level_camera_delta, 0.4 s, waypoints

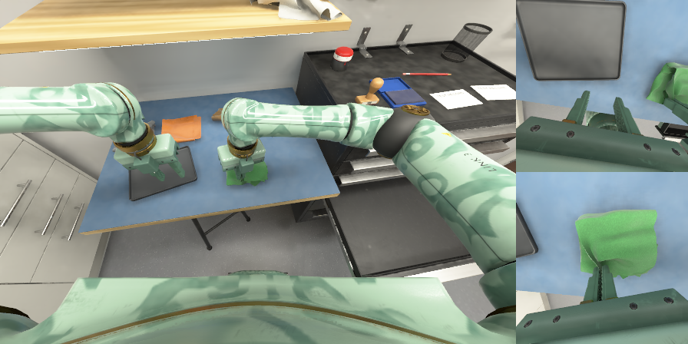R -53 442 267, -12 99 -1, 92 11 37, 3. L -232 392 238, 7 100 1, 98 -7 17, 44. Base. Head 0 58. Camera 1302, 0 85 53, 100 0 0

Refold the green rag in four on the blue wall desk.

R506491506502476506502 L509503502500499501500 B500500500
